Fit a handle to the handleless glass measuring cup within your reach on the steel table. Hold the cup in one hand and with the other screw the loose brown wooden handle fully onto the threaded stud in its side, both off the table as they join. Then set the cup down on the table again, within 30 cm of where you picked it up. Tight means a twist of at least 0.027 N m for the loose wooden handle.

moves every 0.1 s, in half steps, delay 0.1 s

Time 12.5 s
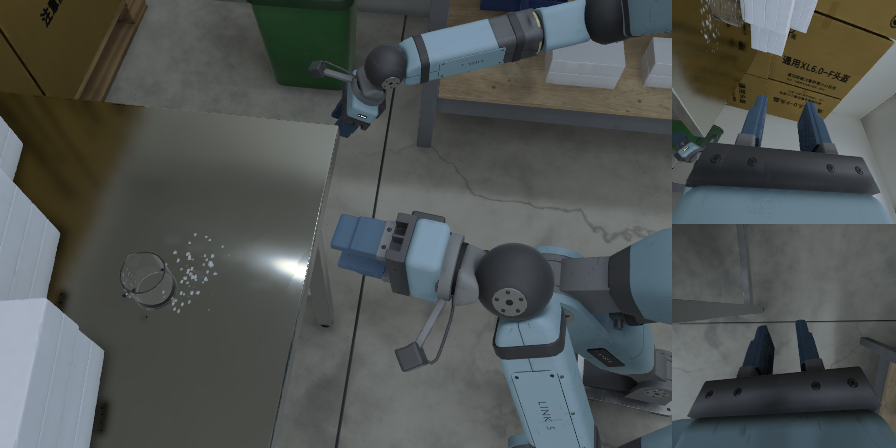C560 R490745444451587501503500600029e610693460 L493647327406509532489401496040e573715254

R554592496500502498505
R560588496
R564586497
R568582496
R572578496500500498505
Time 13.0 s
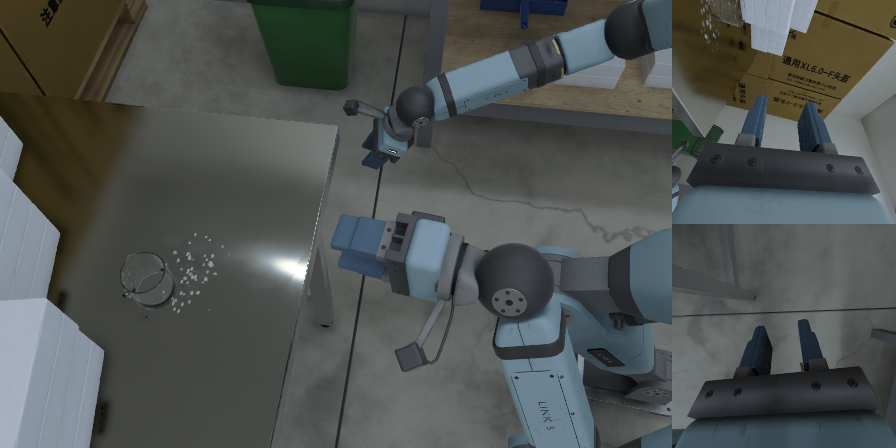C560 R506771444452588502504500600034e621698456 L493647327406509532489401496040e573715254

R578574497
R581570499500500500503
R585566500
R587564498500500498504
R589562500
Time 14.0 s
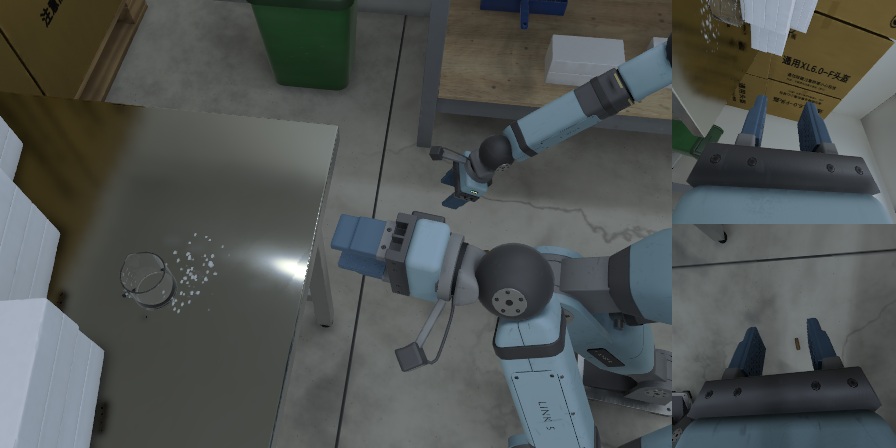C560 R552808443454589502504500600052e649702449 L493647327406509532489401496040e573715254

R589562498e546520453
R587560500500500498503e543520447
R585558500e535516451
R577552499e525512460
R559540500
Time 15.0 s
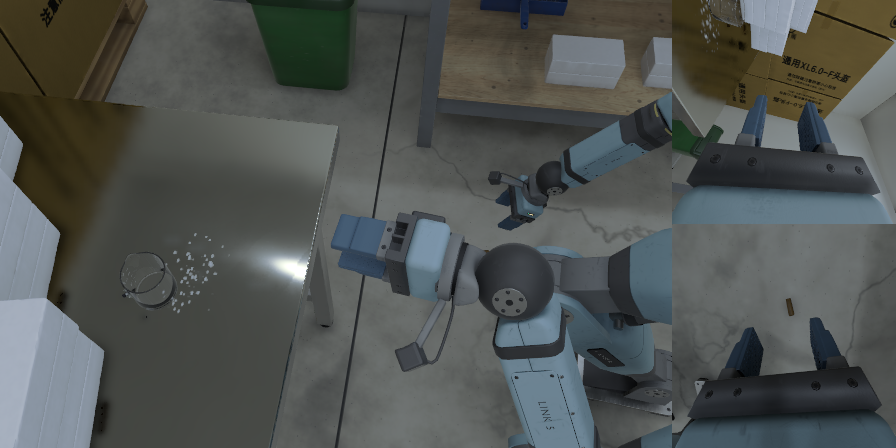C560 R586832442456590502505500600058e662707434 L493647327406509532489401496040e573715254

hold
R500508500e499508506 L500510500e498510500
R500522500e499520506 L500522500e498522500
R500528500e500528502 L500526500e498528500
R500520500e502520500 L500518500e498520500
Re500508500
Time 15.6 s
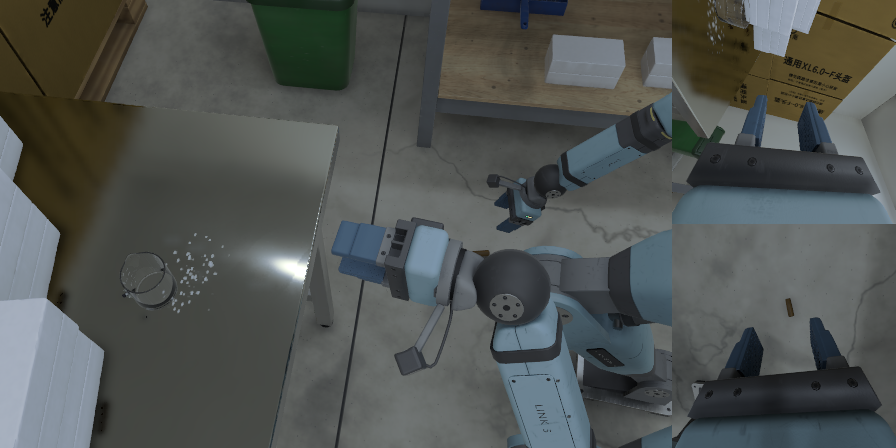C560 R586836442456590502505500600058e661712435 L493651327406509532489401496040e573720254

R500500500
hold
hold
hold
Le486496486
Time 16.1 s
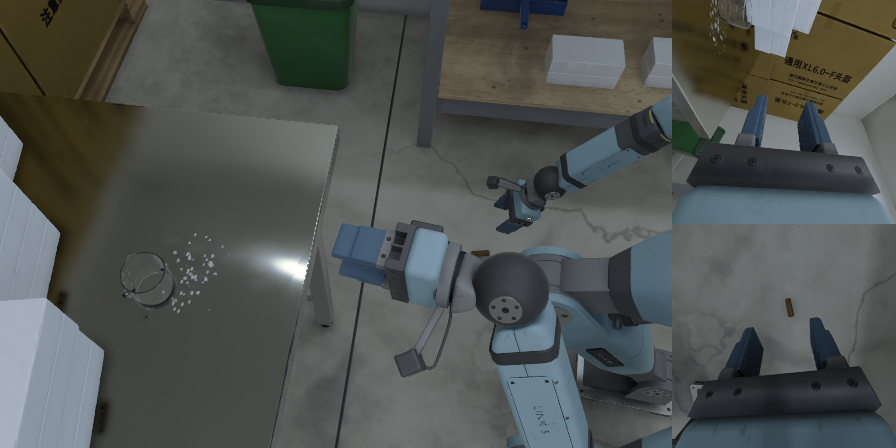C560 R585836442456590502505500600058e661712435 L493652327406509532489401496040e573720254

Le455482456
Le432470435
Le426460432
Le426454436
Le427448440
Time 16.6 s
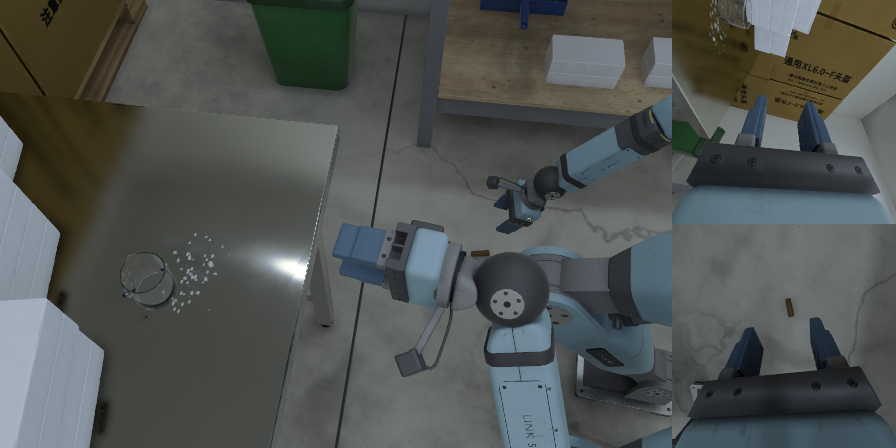C560 R586836442456590502505500600058e661712435 L494652328406509532489401495040e560714242

L500500500e429444443
Le432438449
Le439438454
Le462460473
hold
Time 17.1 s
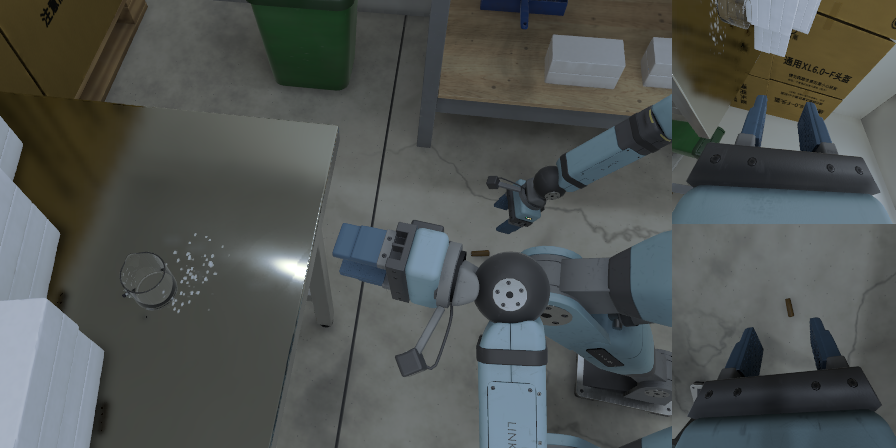C560 R585836442456590502505500600058e661712435 L493652327406509532489401495040e540697226

hold
hold
R500504500 L500504500
R500514500e500512500 L500514500e500512500
R500526500e502528500 L500528500e498528500
R500540500e502538500 L500540500e500540500
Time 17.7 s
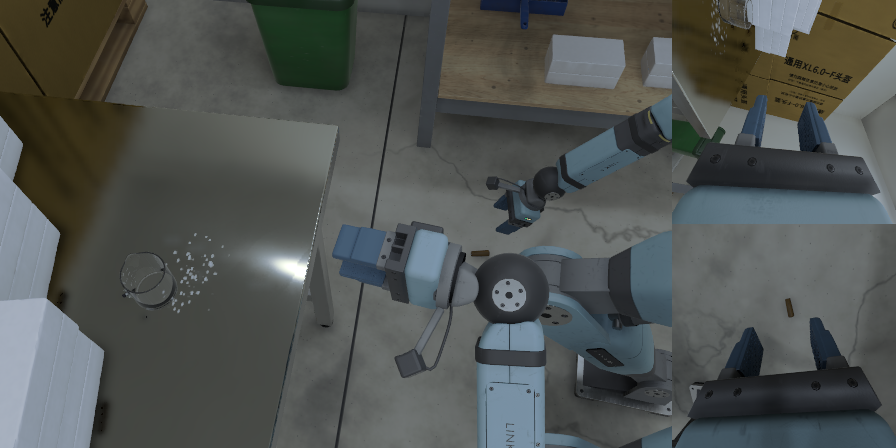C560 R585838442456590502505500600058e661713435 L494653327406509532489401495040e540698226

R500548500e492544501 L500548500e504544497
R500552500e490544501 L500552500e506544497
R500546500e496542501 L500544500e502542500
R500538500e502540500 L500538500e500540500
R500538500e502538500 L500538500e500538500
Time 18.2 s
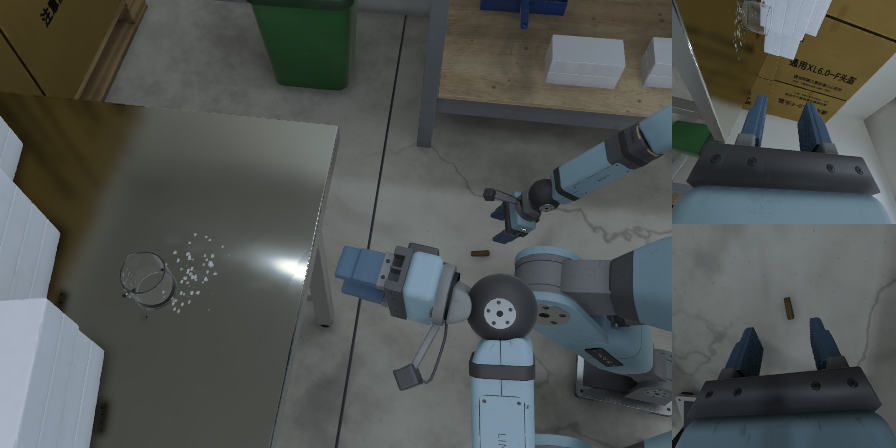C560 R585852442456590502505500600058e660727435 L493667327406509532489401495040e541712225

R500538500e500540500 L500538500e500540500
R498540500e500540500 L500540500e500540500
R500540500e500540500 L500540500e500540500
R500538500e502540500 L500538500e498540500
R500538500e502540500 L500538500e498540500
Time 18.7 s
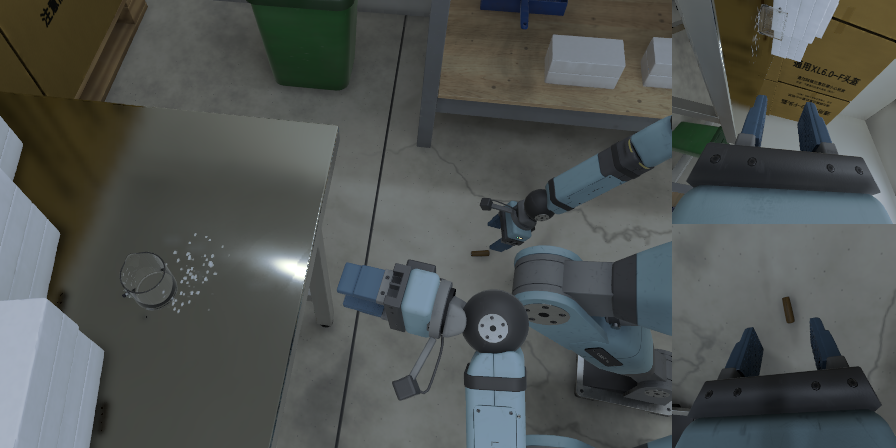C560 R585862442456590502505500600058e659736435 L493677327406509532489401496040e541721225

R500534500e506538501 L500534500e496538503
R500524500e514532500 L500524500e495532505
Re510516499 L500510500
hold
hold
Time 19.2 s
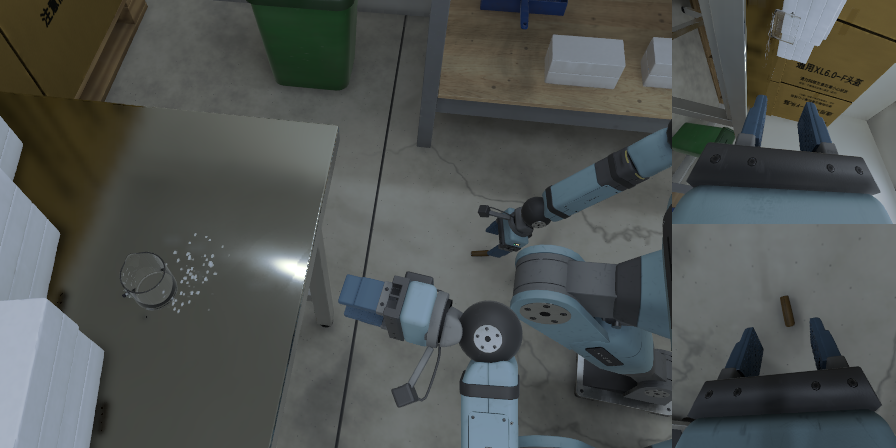C560 R586869442456590502505500600058e662744435 L493684327406509532489401496040e540729226

hold
hold
R486516500498498500496
R470530502498496502487
R460540504500494502500
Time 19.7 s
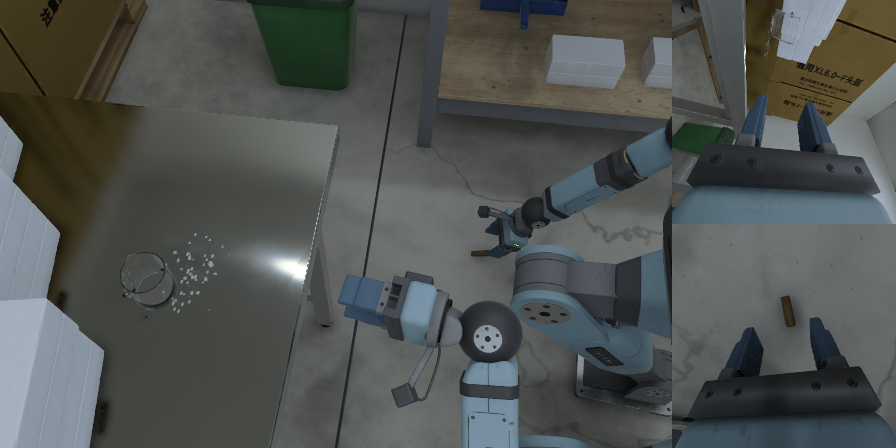C560 R583871442456590501504500600055e655745437 L493684327406509532489401496040e540729226

R458544500500494502500 L500500500
R460544502500494500495
R470542504500496500500
R481536507500498500497
R490528503
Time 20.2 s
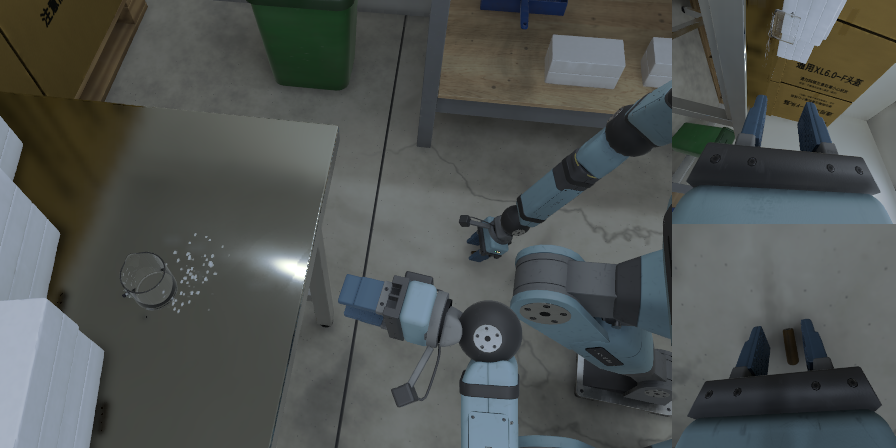C560 R574882443454589499499500600040e630747439 L493684327406509532489401496040e540729226

R494518501
R498508498500498500500
R500502500
hold
hold
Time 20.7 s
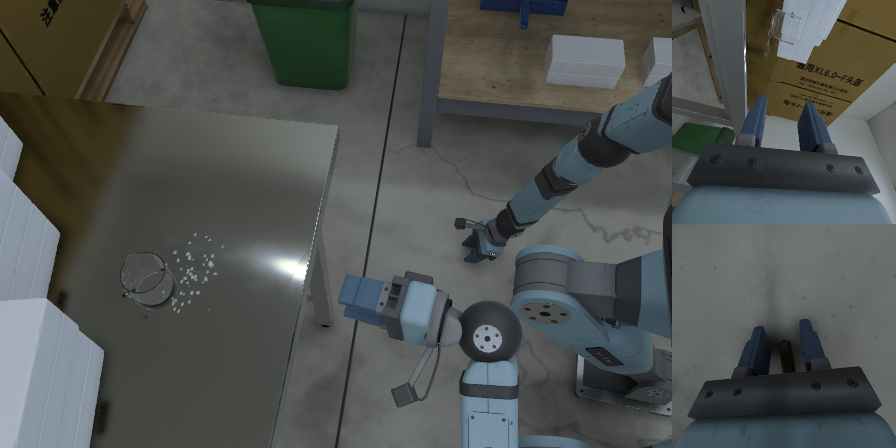C560 R572886444454589499498500600037e619749434 L493684327406509532489401496040e540729226

hold
hold
R502500498
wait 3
R500500500500500500472
hold
hold
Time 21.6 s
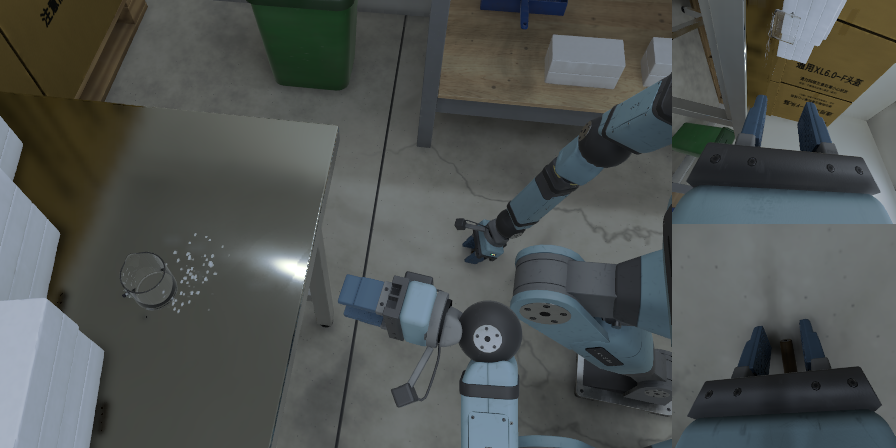C560 R572886443454589499498500600037e620749434 L493684327406509532489401496040e540729226

hold
hold
hold
hold
R500500500500500500495
R502492498
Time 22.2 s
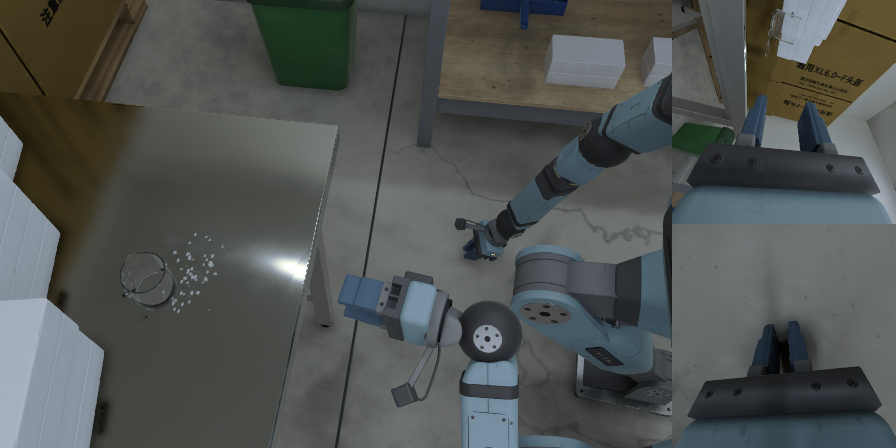C560 R572886443454589499498500600014e620749434 L493684327406509532489401496040e540729226

R503470495
R500452498
R494446501
R492448501e595500489
R495450505
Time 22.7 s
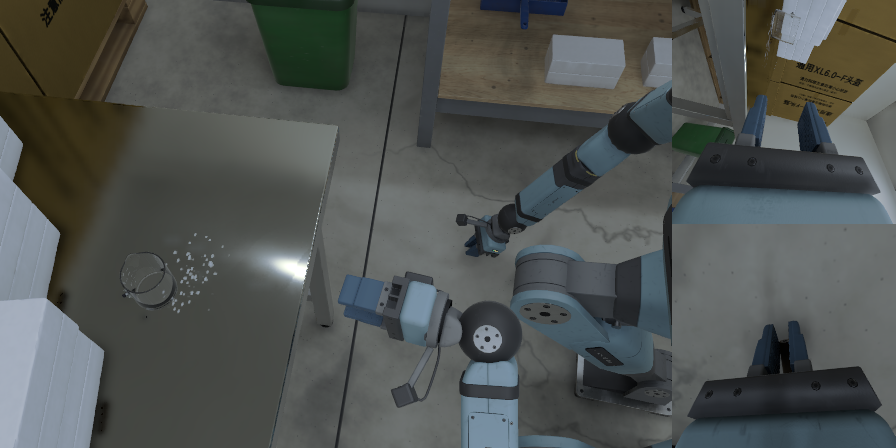C560 R572876442455589499498500600014e643746439 L493684327406509532489401496040e540729226

R496452503
R496456501
R496468499
R498486498
hold
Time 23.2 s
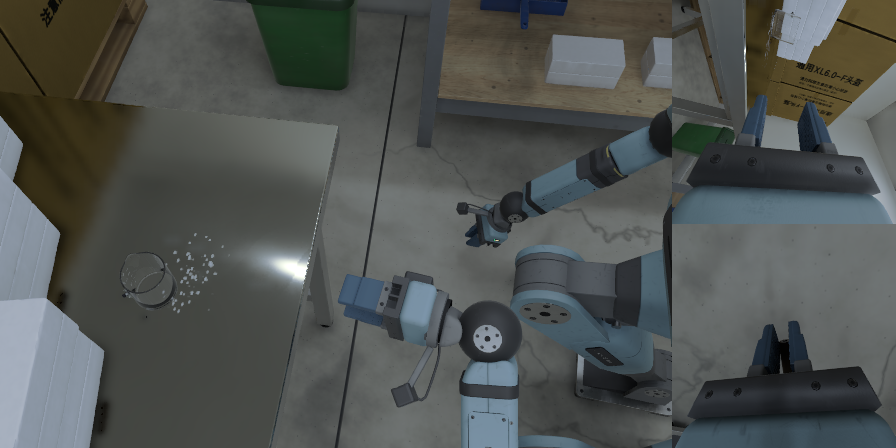C560 R571865443454589499498500600014e655746437 L493684327406509532489401495040e540729226

hold
R500500500
hold
hold
R500500500
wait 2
R500496500 L500496500
R500488500e500488500 L500488500e500488500
R500476502e498474500 L500474500e500474500
R500462502e500464500 L500462500e500462500
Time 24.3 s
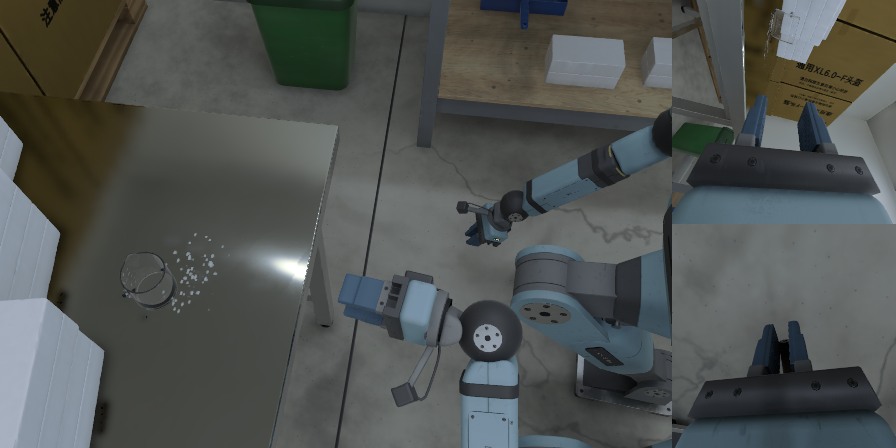C560 R571863443454589499498500600014e655745437 L493683327406509532489401496040e540728226

R500452500e506458499 L500454500e498458502
R500448498e510456499 L500448500e494454503
R498454498e504458499 L500454500e496456503
R500460500e500460500 L500460500e500460500
R500460500e498460500 L500460500e502460500
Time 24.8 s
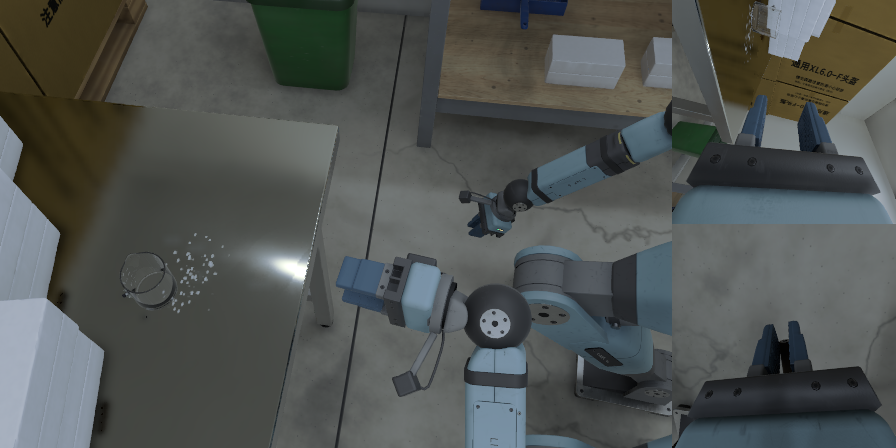C560 R571851443454589499498500600014e656733436 L493670327406509532489401495040e539717226

R500460500e498460500 L500460500e502460500
R500460500e498460500 L500460500e500460500
R500462500e498460500 L500462500e500460500
R500460500e500460500 L500460500e500460500
R500460500e500460500 L500460500e500460500
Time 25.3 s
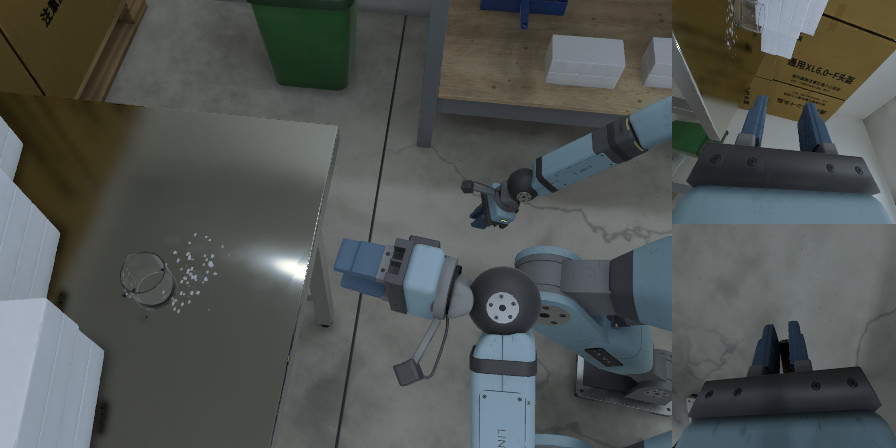C560 R571840443454589499498500600014e656722437 L493659328406509532489401496040e539705226

R500462500e498460500 L500462500e500460498
R500462500e498460500 L500460500e500460500
R500464500e496462499 L500464500e502462498
R500474500e488464500 L500474500e507464495
R500488500e488480500 L500488500e505480495
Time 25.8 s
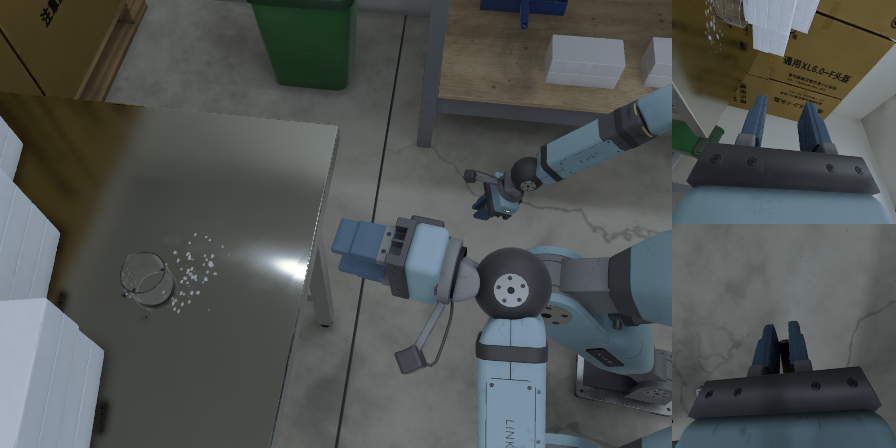C560 R571829443454589499498500600014e656711436 L493648328406509532489401496040e539694226

R500496500e498494500
Re502502500
hold
hold
R482484501
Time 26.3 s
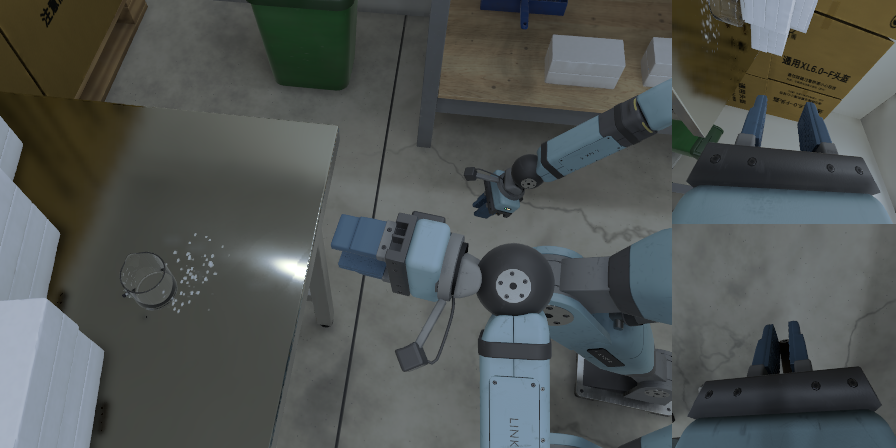C560 R571827443454589499498500600014e654708436 L493647327406509532489401496040e540692226

R462466499
R441448500
R427436500
R419430499500498502500
R419430497e478500513
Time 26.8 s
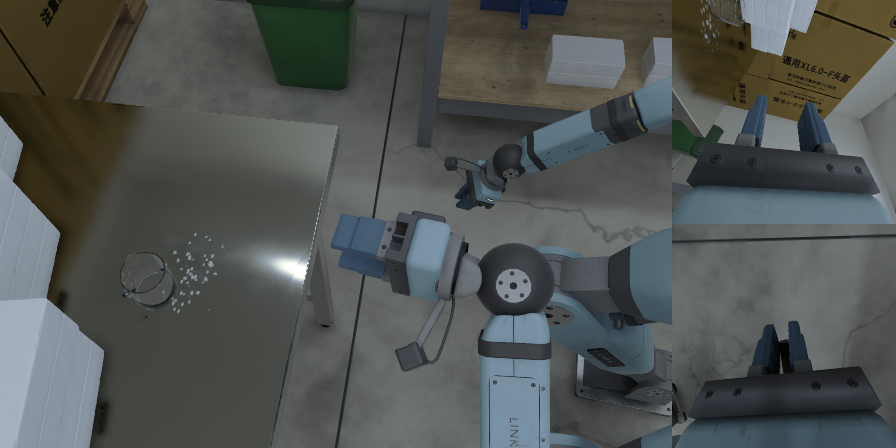C560 R554813443454589499498500600014e653709436 L493647328406509532489401496040e540692226

R417428500
R417428500
R417428500
R421428499500498502500
R423426499
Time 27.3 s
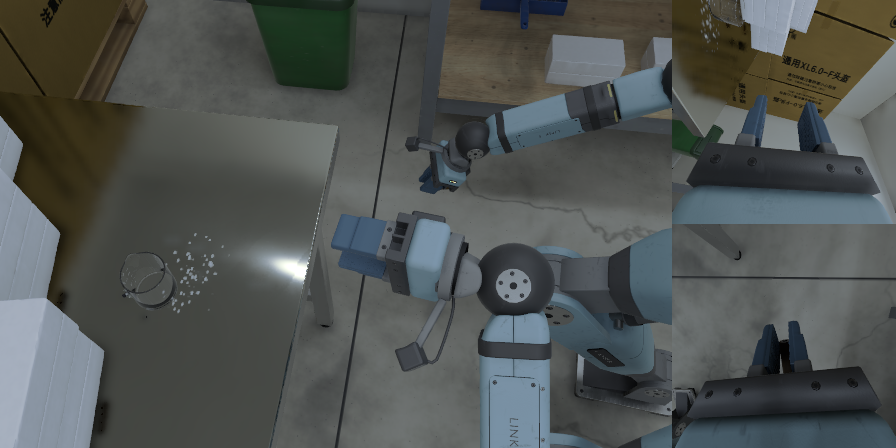C560 R534795442453588499497500600014e646709438 L493647328406509532489401496040e540692226

R423424499
R427422498498500500500
R431418498
R433414497498500500500
R437414499496500501500
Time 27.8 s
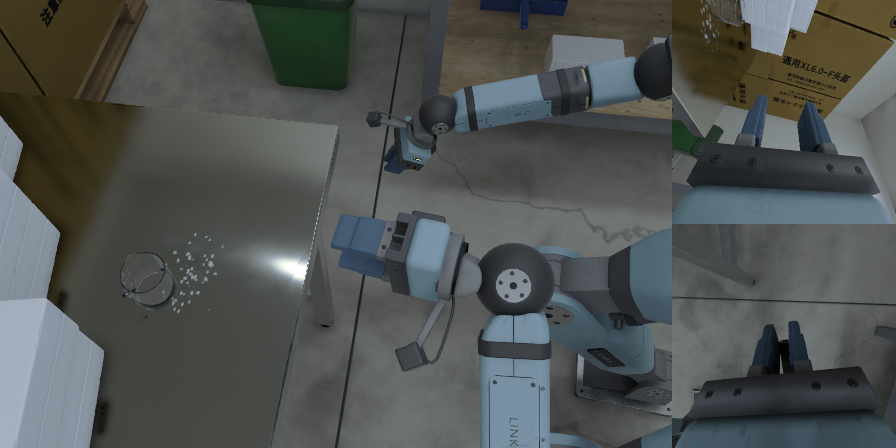C560 R514773442453588498497501600014e634709442 L493647328406509532489401496040e540692226

R441412498
R445408498496502501500
R449406497
R451404499496502501500e455490508
R455402498496502501500e452488507
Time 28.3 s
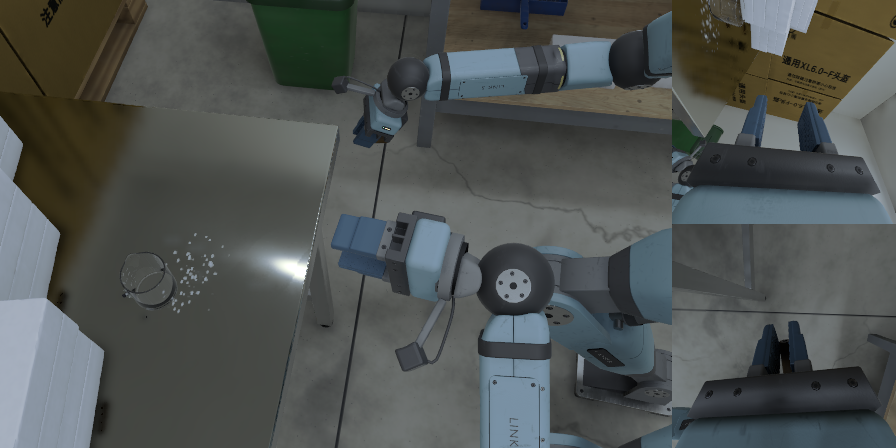C560 R498748441452588495498504600014e621706446 L493647328406509532489401496040e540692226

R459400496494502499500e453484511
R463398497494502499500e451482513
R465400499494502499500e451482511
R469398496494502499500e451480511
R471396496494502499500e449476509
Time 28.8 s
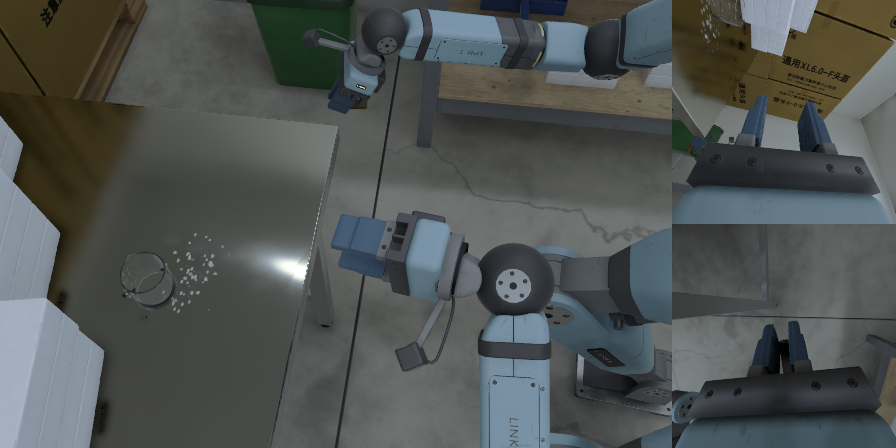C560 R487717441453588491500510599014e606700449 L493647328406509532489401496040e540692226

R471396496494502499500e447474508
R469398492494502499500e442474504
R469400484492502499500
R470400476490504499500
R468404462488504500500
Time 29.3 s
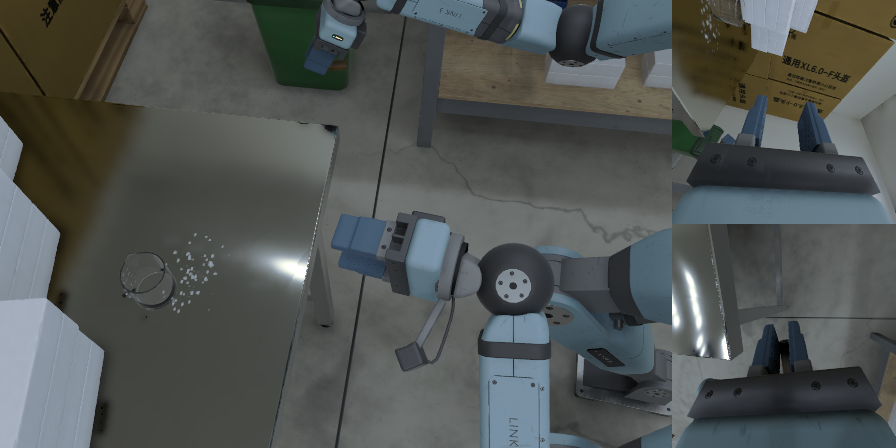C560 R480691438454588486502516599014e593694450 L493647328406509532489401496040e540692226

R469410450484506500500e433480471 L500500500502500500496
R469420436482506501500e434486459 L497502510508498499500
R471428423480506501500e437486454 L493502523516496496500
R474440413480506499500e447482467 L491504536523492493500
R475450407478506499500e456480476 L488504544529490492500
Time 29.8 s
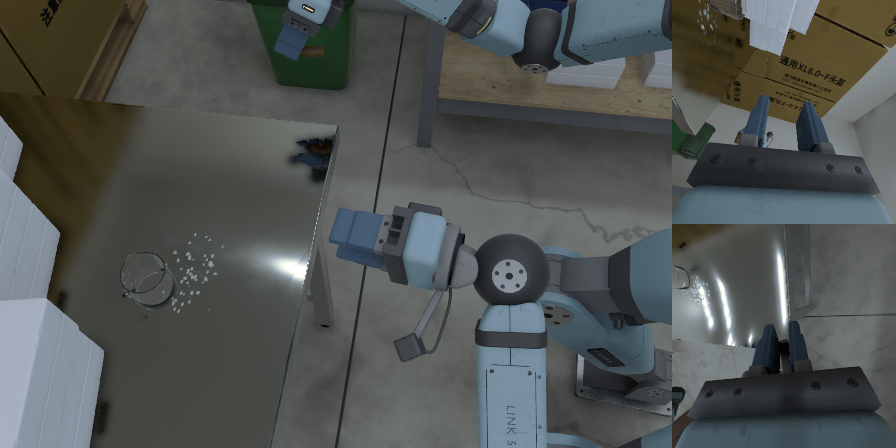C560 R471667418453584474508534594014e572687441 L492647332405509530486402484036e541695233

R476462400478506501500e460492461 L489504548533490493500
R479470396476506501500e463504441 L489506550535490491500
R481474394476508499500e466508432 L489506550535490491500
R481476394476508501500e470506430 L489504550535490493500
R481478394478506501500e474506427 L489506548533490491500
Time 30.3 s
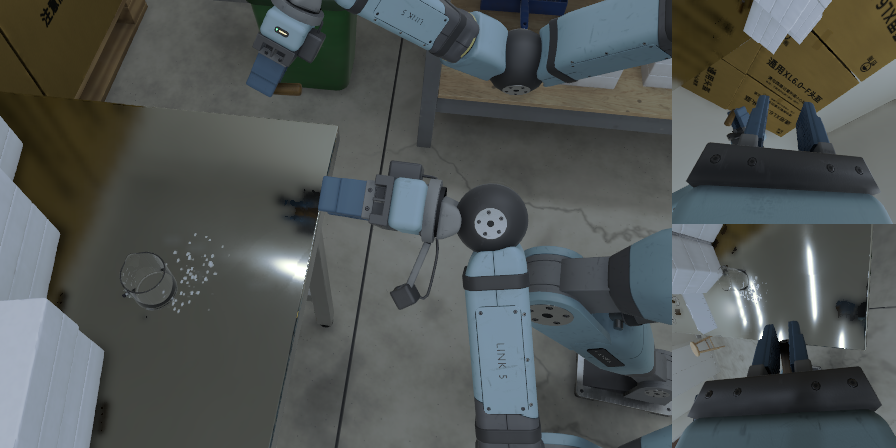C560 R465659392451577460514552584014e564687429 L489648345403507523482413455036e546701250

R481478394478506501500e474504427 L487508548533490491500
R482478402478506501500e478504430 L474508544529492494500
R483480411480506501500 L463506538523494495500
R486484431484504500500 L459504526514496496500
R492490455490502499500 L463504513
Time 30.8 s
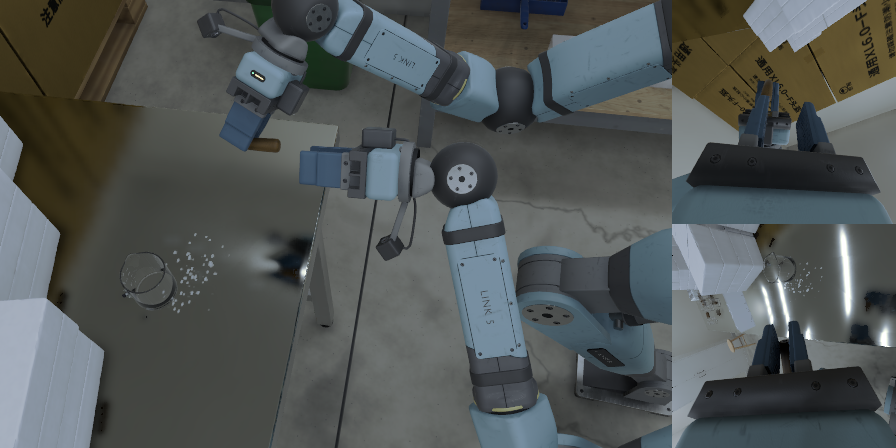C560 R460653364448567448518569570014e557688408 L481650357402509517482430431036e550702269

R497496476494502501500 L476502503
hold
L500500500
hold
L498500500500500500496
L486502502500502500500
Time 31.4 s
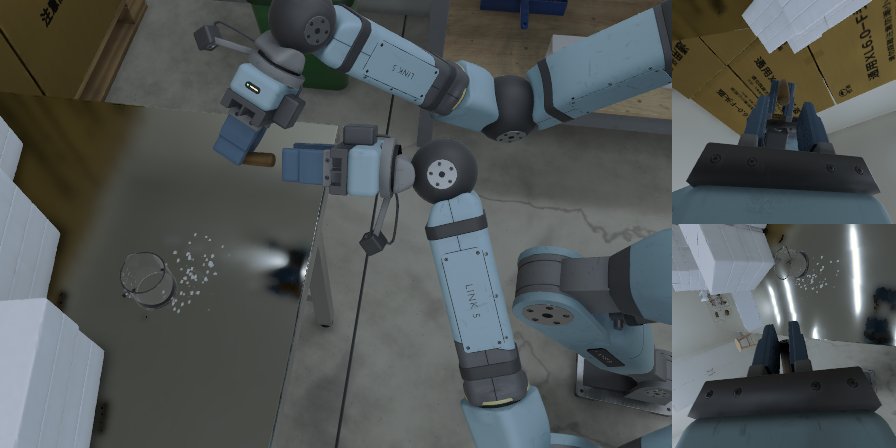C560 R459652361447566447519570568014e556688406 L478651357402509517482430431036e549701269

L473504506500502498493
L467504507500502498500
L467502507
L472502504500502500500
L480502503
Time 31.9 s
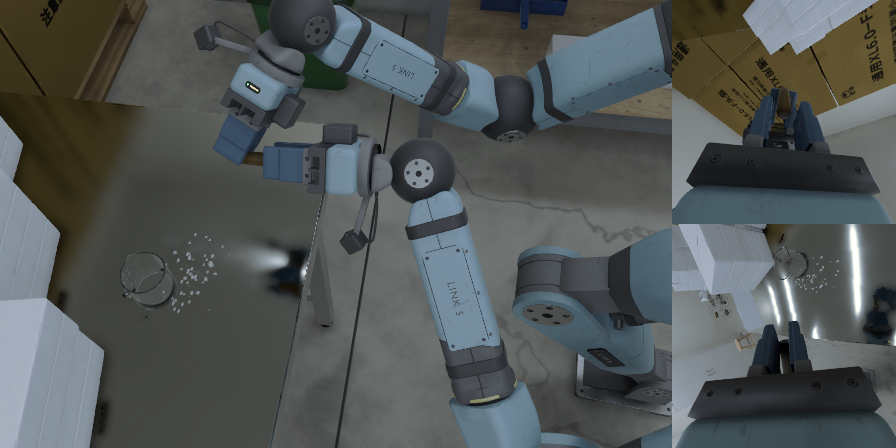C560 R459652361447566447519570569014e556688406 L470651359402509519480430432029e546698270

L490502501
hold
hold
L500500500500500500482
hold
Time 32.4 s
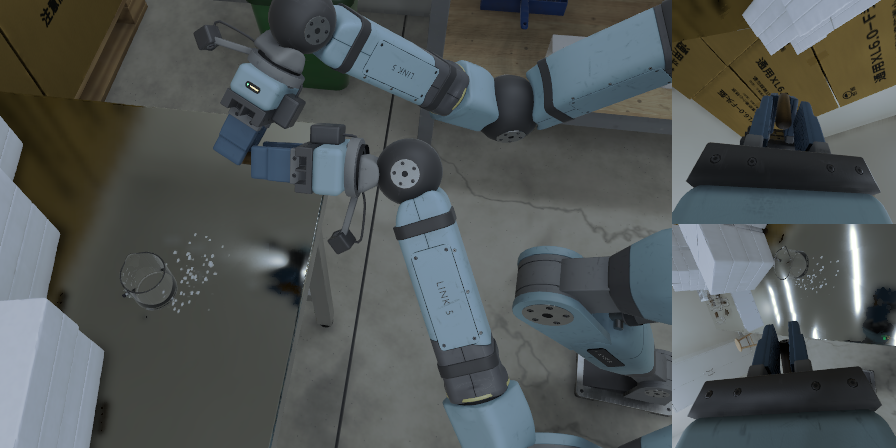C560 R459652361447566447519570569014e556688406 L468652359402509520480430432029e545698270

hold
hold
hold
L500500500500500500494
hold
hold
R500500500500500500522
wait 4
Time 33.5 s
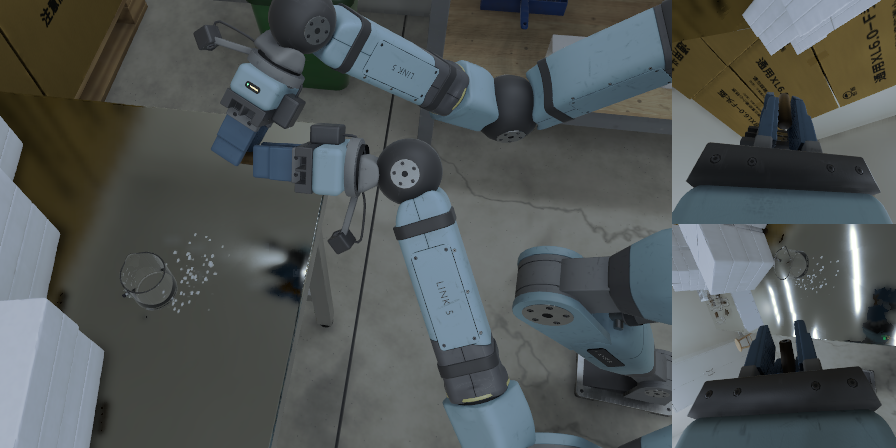C560 R459652361447566447519570569036e556688406 L468652359402509520480430432016e545698270

hold
R507492505500500500507 L514498496
R516478516 L537496491e509510489
R512482512508498501510 L543496478504508497500
R491506491522494501500 L527498460509522491500
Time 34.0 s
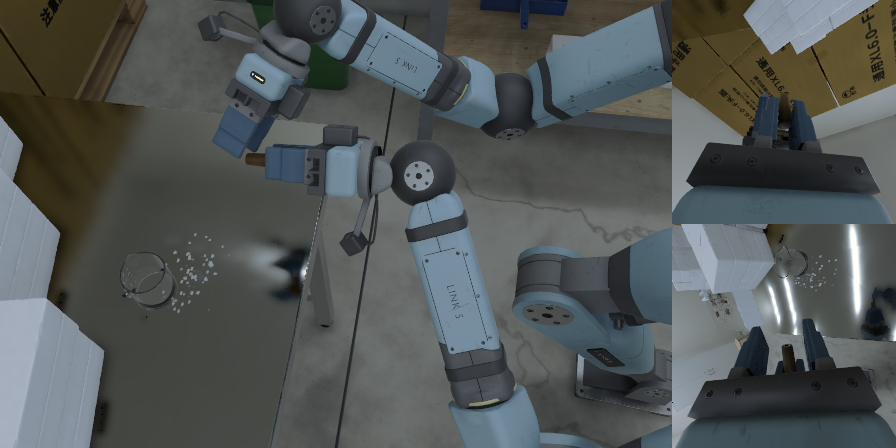C560 R462649363447567448518569570053e556687408 L474651357403510522477431432016e547700266

R470530470531492502508 L509500446512530486500
R460542461533490503500e476474489 L500500445512534486500
R458544461533490503508 L496498446512534488500
R458542459533492503500e470460502 L496498446514534488500
R458542458533492503508e464448517 L498498446514534486500
